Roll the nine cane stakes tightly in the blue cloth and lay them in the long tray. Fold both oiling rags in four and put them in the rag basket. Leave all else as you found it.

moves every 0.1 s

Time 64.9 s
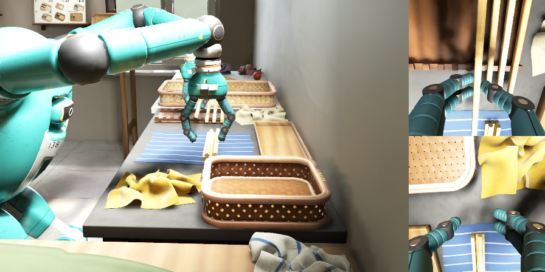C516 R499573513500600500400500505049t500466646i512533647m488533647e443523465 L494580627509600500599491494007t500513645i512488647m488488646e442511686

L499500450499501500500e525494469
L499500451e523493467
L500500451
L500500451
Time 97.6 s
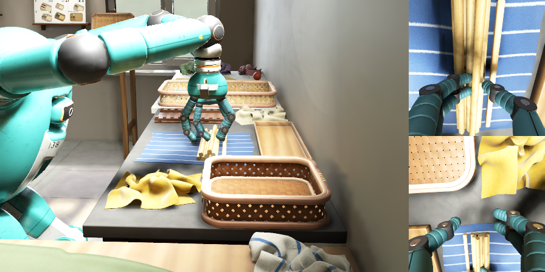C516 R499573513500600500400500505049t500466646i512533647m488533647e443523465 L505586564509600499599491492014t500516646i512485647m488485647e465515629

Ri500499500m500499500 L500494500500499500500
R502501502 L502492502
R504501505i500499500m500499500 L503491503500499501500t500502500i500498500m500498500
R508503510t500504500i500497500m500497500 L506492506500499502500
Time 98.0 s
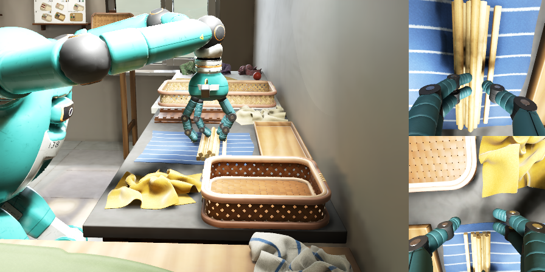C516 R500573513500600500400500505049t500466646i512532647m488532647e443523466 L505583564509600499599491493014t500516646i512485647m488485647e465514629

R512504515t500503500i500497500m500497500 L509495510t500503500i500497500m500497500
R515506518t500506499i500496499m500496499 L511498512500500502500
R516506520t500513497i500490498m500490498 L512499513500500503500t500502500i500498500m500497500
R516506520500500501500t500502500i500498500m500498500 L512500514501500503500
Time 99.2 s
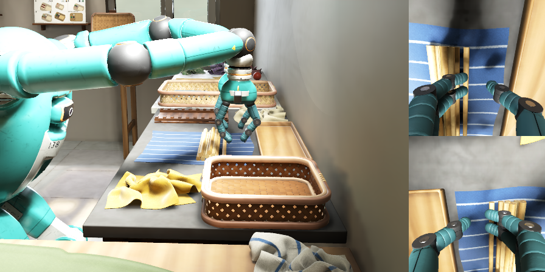C516 R519582537498600500400498505019t500483643i512519645m488519645e459529495 L520582580498600500600501494028t500523646i512478647m488479647e466520630

R506511512e504503514 L510509506
R505511511e503503512 L510509506
R505509510e503504512 L509508506
R504507508e502502510 L507506504
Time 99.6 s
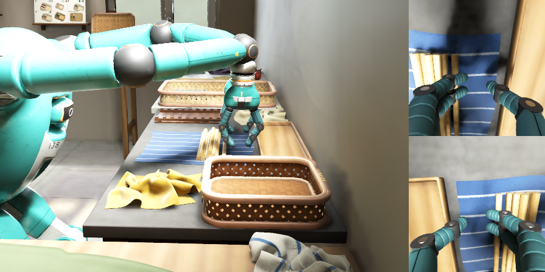C516 R521586541498600500400498505027t500478645i512522646m488522646e461531500 L524586582499600500600501494028t500523646i512478647m488479647e467523629

R502504505e501500506 L504504502
R501502502e501501503 L502502501
hold
hold
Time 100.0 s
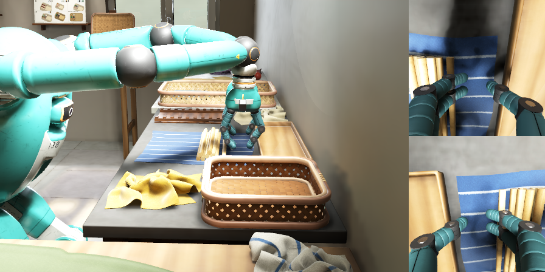C516 R522588543498600500400498505027t500477645i512522646m488522646e461531502 L526587583499600500600501494028t500523646i512478647m488479647e467525628

hold
R500502500 L500502500500500501500
R500504500 L500504500
R501506500500500501500 L501506500
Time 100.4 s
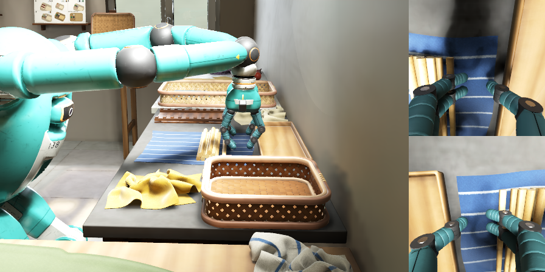C516 R522588543498600500400498505027t500477645i512522646m488522646e461531502 L526588583498600500600502494028t500523646i512478647m488479647e467525627

R501506500 L501506500
R500506500 L501506500
R500505500 L501505499
R501504500 L500504499
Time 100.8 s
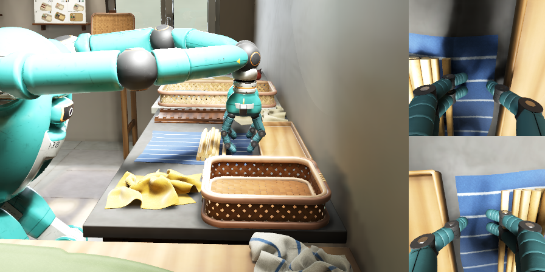C516 R522591543497600500400497505027t500477645i512522646m488522646e461533503 L526590583498600500600502494028t500523646i512478647m488479647e468527627

R500504501 L500504500
R500503501 L500503501
R500502500 L500503501
hold
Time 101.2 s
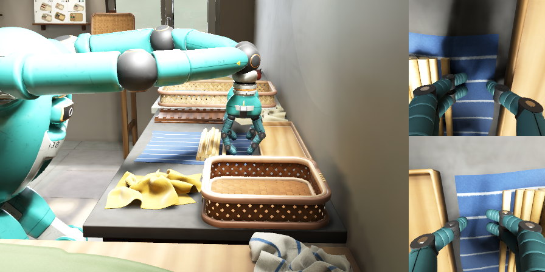C516 R523592543498600500400498505027t500477645i512522646m488522646e461533503 L526591583498600500600502494027t500523646i512478647m488479647e468527627

hold
hold
hold
hold
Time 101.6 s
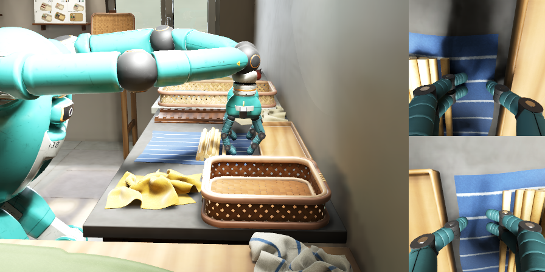C516 R522592543498600500400498505027t500477645i512522646m488522646e461534503 L526591583498600500600502494027t500523646i512478647m488479647e468527627

R500501500 Lt500500499i500500499
R500503500 L500502500
hold
hold
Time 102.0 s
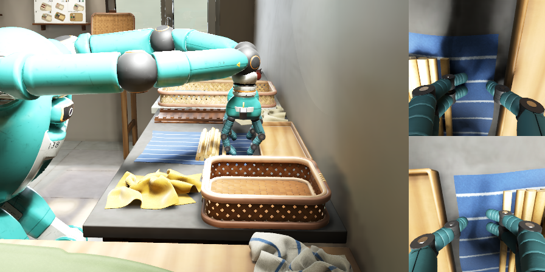C516 R522593543498600500400498505027t500478645i512522646m488522646e461534503 L526591583498600500600502494027t500523645i512478646m488478647e468527627

Lt500500501
Lt500501500m500501499
Lt500498500i500502500m500504499
Rt500499501 Lt500494498i500505499m500506498
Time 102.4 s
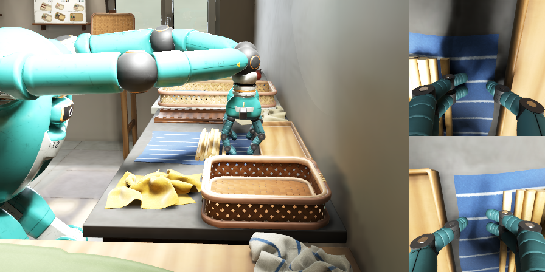C516 R522593543498600500400498505027t500478645i512522646m488522646e461534503 L526591583498600500600502494026t500523645i512478646m488480646e468527627

hold
L499501500500500501500t500502501i500499501m500497501
Lt500505502i500497501
L500500500t500506503
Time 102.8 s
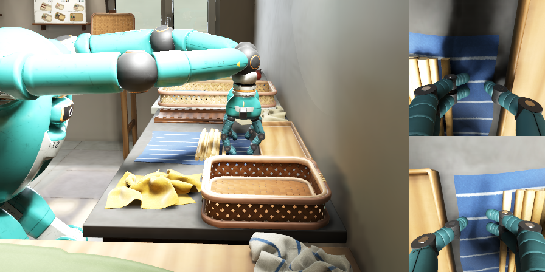C516 R522592543498600500400498505027t500477646i512522646m488522646e461534502 L526591583497600500600503494022t500520644i512480646m488481646e468527627

R501502500t500498500 Lt500506502
Rt500501500 Lt500502501i500501500m500501500
R500502500t500504499i500498500m500498500 Li500501500m500501500
Rt500502500 L500502501i500499500
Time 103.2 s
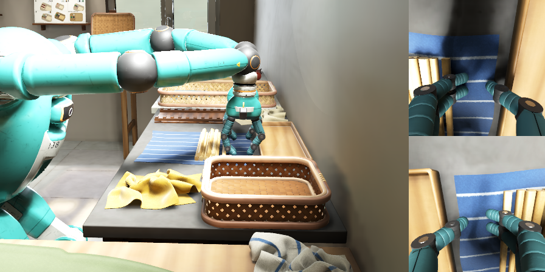C516 R523593543498600500400498505026t500478645i512521646m488521646e461534503 L526591583498600500600502494025t500522645i512480646m488480647e468527627

R499502500t500503499 L499502501t500496499i500503499m500503499
Rt500508498i500495499m500495499 Lt500497500i500503500m500503500
R499502500t500501500i500500501m500500501 L499502500t500497499i500502499m500503499
R499501500t500504499i500497499m500497499 L498501500t500493498i500505499m500506499
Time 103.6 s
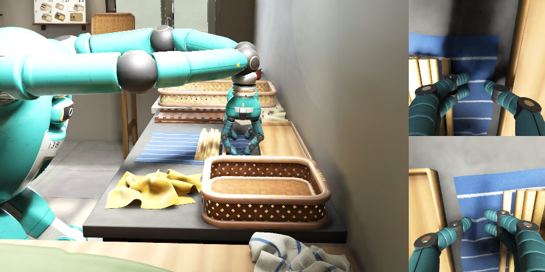C516 R522593543498600500400498505017t500484644i512518646m488518646e461534502 L526591583498600500600502494020t500519645i512482646m488482646e468527627

R499501500t500499502i500499501m500499501 Lt500500501i500500501m500501500
R499501500t500502500i500497500m500497500 Lt500496499i500503499m500503499
Rt500508497i500493498m500493498 L499500500t500500502i500501501m500501501
R499501500t500516493i500487495m500487495 Lt500498500i500502500m500502500
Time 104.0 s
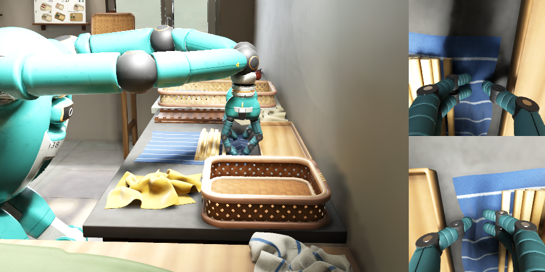C516 R522593543498600500400498505012t500486644i512515646m488515646e461534502 L525591583497600500600503494014t500516644i512484646m488485646e468527628

R499501500 L499501501t500492497i500506498m500506498
R499500499t500509497 Lt500485493i500512495m500512495
R499500499t500506498i500494498m500494498 L499501500t500486494i500512496m500511496
R499500500
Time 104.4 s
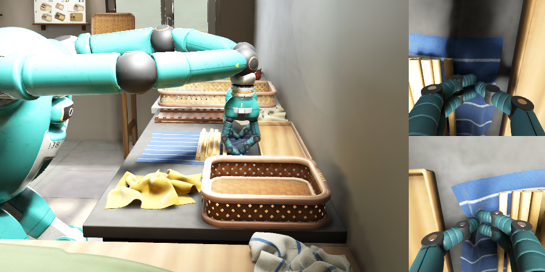C516 R521593543498600500400497505000t500496640i512508643m488509643e461534501 L525592583497600500600503494000t500506641i512492643m488493643e468527629

Rt500506498i500494499m500493499 L499499500i500505499m500505499
Rm500493498 L499499500t500508506i500495504m500495504
R499500500t500507497i500493498m500492498 L499500500t500506504i500496503m500496503
Rt500508496m500492497 Lt500498500i500502500m500502500
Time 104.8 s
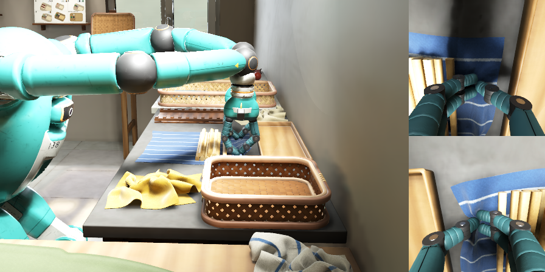C516 R521593543498600500400498505000t500495642i512507644m488508644e461534501 L524591583497600500600503494000t500508643i512492645m488492645e468526629

R500500500i500493497 Lt500501501i500499501m500500501
Rt500509496m500492497 Lt500496499i500504499m500504499
Ri500493497 Lt500492496i500507497m500507497
R499500500 L499500500t500501502i500500501m500501501
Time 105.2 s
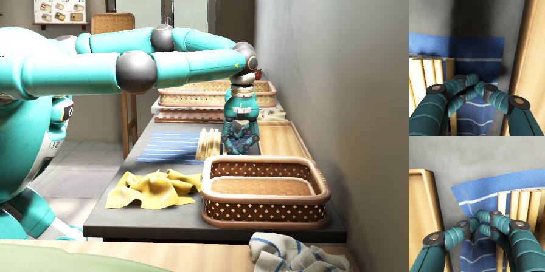C516 R521593543498600500400498505000t500496642i512507644m488508645e461534501 L524592583497600500600503494000t500504642i512495644m488496644e468526629

Ri500492497m500491496 Lt500501503i500501502m500501502
Lm500501502
Lt500498501i500503501m500503501
Rt500509496 Lt500496500i500505500m500504500
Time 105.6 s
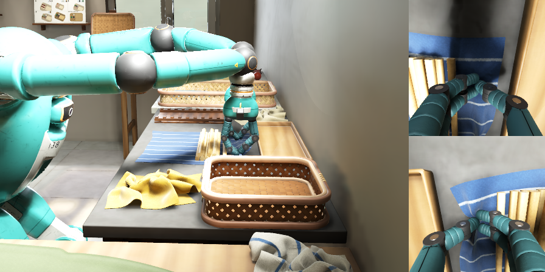C516 R521593543498600500400498505000t500496642i512507644m488508645e461534500 L524591583497600500600503494000t500505645i512495647m488496647e468526629

Lt500497500i500503500m500502500
Lt500493497i500506497m500507497
Lt500486493i500511494m500512494
Rm500490496 Lt500483490i500514493m500515492
hold
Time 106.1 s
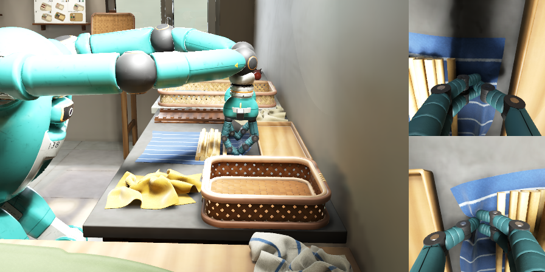C516 R521593543498600500400498505000t500496642i512507644m488508645e461534500 L524591583497600500600503494000t500502644i512498646m488499646e468526629

Rt500509495
hold
Rt500510495i500491497 Lt500486492i500512494m500512494
L501498500500500501500t500492495i500507496m500507496
L501496500500500502500t500501499i500499499m500499499
L501496500t500511501i500490500m500489500
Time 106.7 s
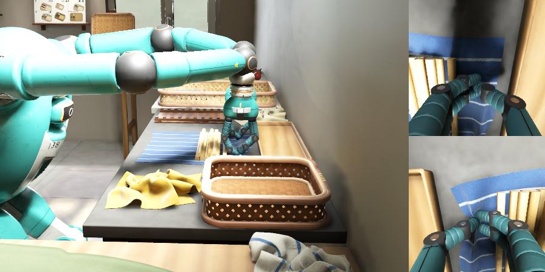C516 R521593543498600500400498505000t500496642i512506645m488508645e461534500 L524591583496600500600504494000t500502644i512498646m488499646e468526628

L501497500500500501500t500507501i500494500m500493500
L502498500t500512502i500489501m500488501
Lt500506501i500494501m500494501
L501500500t500508500i500491500m500492500
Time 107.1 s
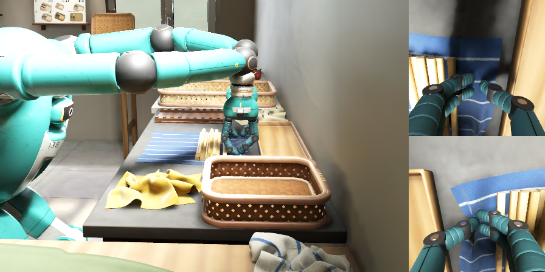C516 R521593543498600500400498505000t500496642i512506645m488508645e461534500 L525590583495600500600505494006t500512645i512489646m488489646e467526627

Lt500505500i500494500m500495500
Lm500496500
hold
hold
Lt500503500i500497500m500497500
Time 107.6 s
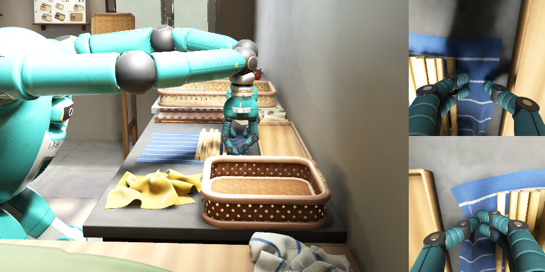C516 R521593543498600500400498505000t500496642i512506645m488508645e461534500 L525590583495600500600505494019t500519646i512482646m488483646e468527627

L501500500m500497500
Lt500504500i500496500m500496500
L501501500
L501503500
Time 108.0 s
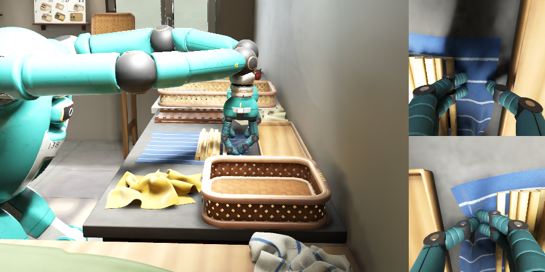C516 R521593543498600500400498505000t500496642i512506645m488508645e461534500 L525590583495600500600505494027t500523646i512478646m488479647e468527626

L501504500
L500504500
L500504500
L500505500
